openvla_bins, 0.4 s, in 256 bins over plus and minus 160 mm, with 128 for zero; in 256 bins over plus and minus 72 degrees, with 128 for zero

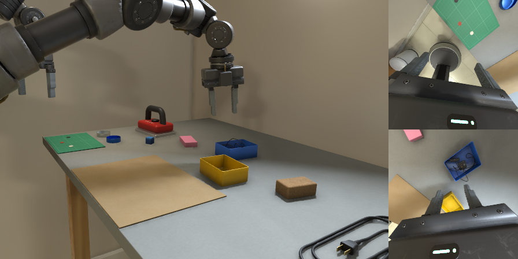R 86 -56 895, 8 95 30, 99 -12 12, 50. L -484 -114 952, -3 97 23, 93 11 -35, 110. Camera 1153, 3 -97 -23

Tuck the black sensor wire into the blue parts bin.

132 134 129 123 78 113 102 128 128 128 128 128 128 255
